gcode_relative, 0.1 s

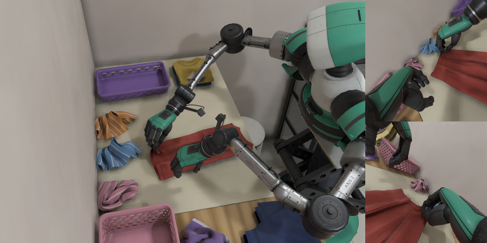R 669 -90 804, 36 29 -89, 69 55 46, 0, tips 17 45 122, 22 56 125, 4 55 125, -12 50 122, -27 52 109. L 584 74 849, 2 -2 -100, -94 34 -2, 33, tips 15 -23 124, 21 -71 125, 4 -71 125, -12 -71 121, -28 -73 109. Base. Camera 746 785 1772, -14 -71 -69, -98 20 0

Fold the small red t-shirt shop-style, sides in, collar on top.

T2 G91 G1 X4.4 Y-0.1 Z-1.0 A0.2 B0.3 C3.9 S32.5
